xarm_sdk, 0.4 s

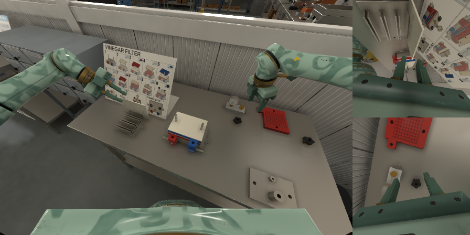R 520 -359 127, 1 -27 -96, -99 -14 3, 60. L 534 240 158, -2 -70 -71, 84 -40 37, 26. Base. Head 0 52. Camera 144 0 511, 61 0 -79, 0 -100 0
right.set_servo_cartesian([519.8, -359.0, 126.8, 178.5, -15.3, -81.8])
right.set_gripper_position(467)
left.set_servo_cartesian([534.4, 240.3, 158.0, 152.9, 36.6, 47.5])
left.set_gripper_position(199)
base.move(0.0, 0.0, 0.0)
head.move(-0.1, 52.1)

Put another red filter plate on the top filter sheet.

right.set_servo_cartesian([567.7, -455.0, 99.9, 179.0, -18.7, -102.5])
left.set_servo_cartesian([577.8, 293.2, 170.4, 175.7, 33.5, 64.8])
base.move(0.1, 0.0, 0.0)
